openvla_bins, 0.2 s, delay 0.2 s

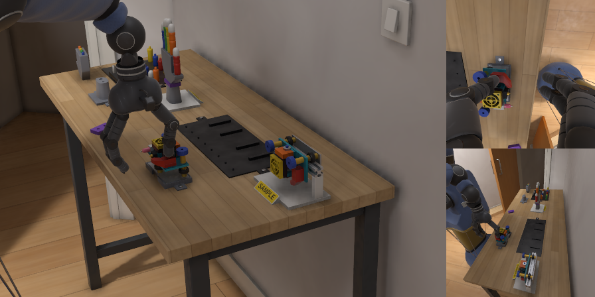R -168 12 1580, 9 89 44, -90 26 -35, 84, tips 0 -55 179, 15 52 178, -15 52 178. Base. Camera 759, -5 -90 -42

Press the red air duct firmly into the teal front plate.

127 127 127 128 128 128 139 128 130 127 128 128 128 128 128 128 128 128 128
